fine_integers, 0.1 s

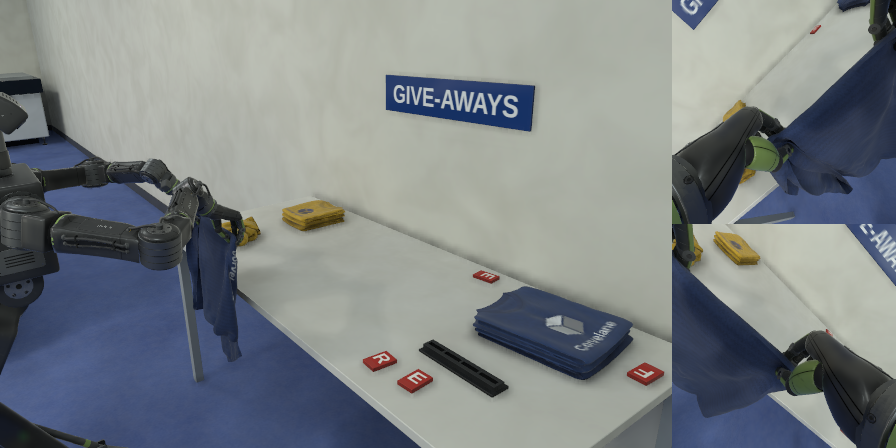R 560 -148 236, 10 2 -100, 98 17 10, 0, tips 19 48 120, 21 64 127, 3 60 125, -13 54 122, -28 54 109. L 557 82 234, 8 -3 -100, -98 18 -9, 1, tips 20 -46 121, 22 -64 127, 5 -60 126, -13 -53 122, -27 -54 109. Base. Camera -38 -1601 828, 53 78 -34, 82 -57 -3
55991,-14815,23622,19787,23569,1204,0,1920,4816,12049,2063,6360,12678,320,5986,12547,-1283,5372,12245,-2786,5394,10948,55669,8246,23393,-19833,23741,-1173,80,1972,-4593,12139,2219,-6360,12666,493,-5987,12615,-1264,-5322,12181,-2714,-5389,10914,0,0,0

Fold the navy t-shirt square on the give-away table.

55912,-14854,23401,19801,23564,1185,0,2116,7942,10000,1947,3199,11264,446,4625,11864,-1257,5223,12191,-2779,5390,10949,55591,8209,23179,-19844,23740,-1163,0,2144,-8017,9893,1974,-3375,11318,493,-4578,11893,-1246,-5301,12133,-2703,-5387,10915,-7,7,0
